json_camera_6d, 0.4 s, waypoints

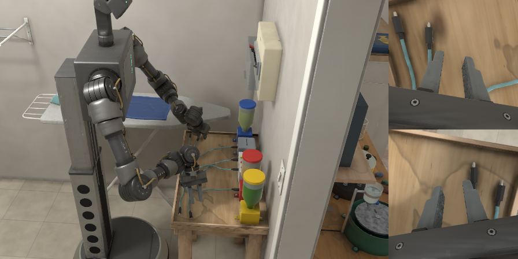R 10 307 1742, 15 98 13, -94 18 -29, 27. L 42 35 2145, 22 50 84, 88 28 -39, 27. Base. Camera 1298, 2 -83 -56
{"right": {"position": [0.010, 0.307, 1.742], "rotation": [0.304, 0.082, -0.949, -0.941, 0.181, -0.286], "gripper": 0.027}, "left": {"position": [0.042, 0.035, 2.145], "rotation": [0.428, -0.821, 0.379, 0.878, 0.277, -0.390], "gripper": 0.027}, "base": [0.000, 0.000, 0.000]}

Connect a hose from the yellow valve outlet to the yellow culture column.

{"right": {"position": [-0.017, 0.335, 1.741], "rotation": [0.104, 0.108, -0.989, -0.994, 0.050, -0.099], "gripper": 0.027}, "left": {"position": [0.018, 0.031, 2.191], "rotation": [0.237, -0.864, 0.445, 0.965, 0.158, -0.207], "gripper": 0.027}, "base": [0.000, 0.000, 0.000]}
